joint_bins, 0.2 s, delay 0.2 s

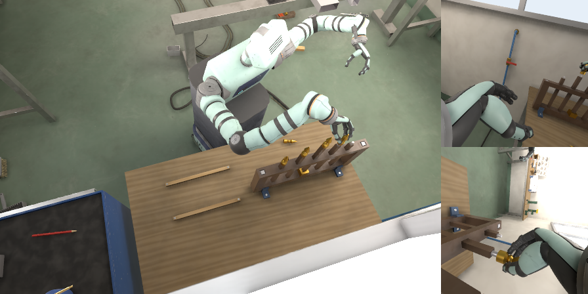R joints 114 40 -43 83 96 -92 -2, 632 12 345, 71 -11 -70, 14 99 -2, 15, tips 11 24 105, 19 52 104, 4 52 103. L joints -18 71 69 120 138 -73 71, 408 388 255, 23 -84 -50, -97 -26 0, 56, tips 13 -5 104, 18 -74 106, 4 -74 105. Torso joints 120. Base. Camera 710 -614 1224, -33 26 -91, 60 80 1

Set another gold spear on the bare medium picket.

125 129 127 131 126 129 129 2 128 128 128 128 128 128 128 128 128 128 128 128 128 128 128 128 178 128 128 128 128 128 128 128 128 128 128 128 128 128
